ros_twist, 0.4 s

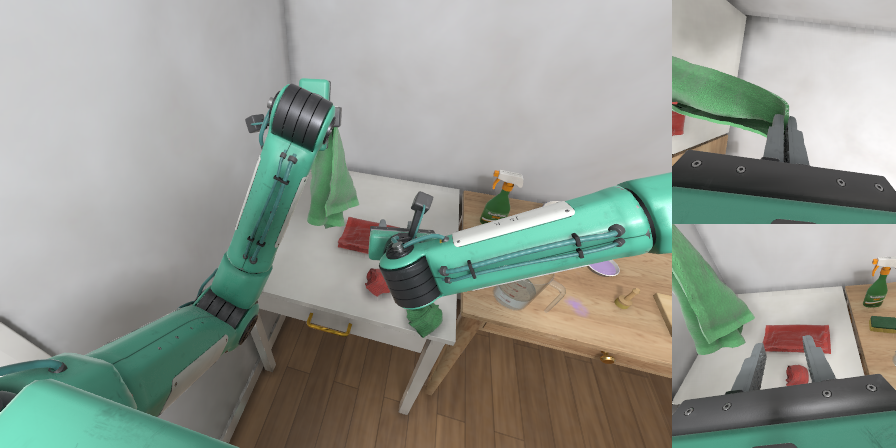R 604 31 1138, 89 16 -43, 18 -98 0, 44. L 708 217 1305, 90 17 -40, 39 6 92, 3. Base. Head 16 44. Camera 135 23 1586, 69 20 -70, 28 -96 0

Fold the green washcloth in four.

right_twist: {linear: {x: 0.011, y: 0.024, z: -0.064}, angular: {x: 0.10, y: -0.44, z: 0.03}}
right_gripper: {position: 0.044}
left_twist: {linear: {x: 0.007, y: -0.062, z: 0.013}, angular: {x: 0.05, y: -0.17, z: 0.30}}
left_gripper: {position: 0.001}
cmd_vel: {linear: {x: 0.000, y: 0.000}, angular: {z: 0.000}}
head: {pan: 0.00, tilt: 0.00}
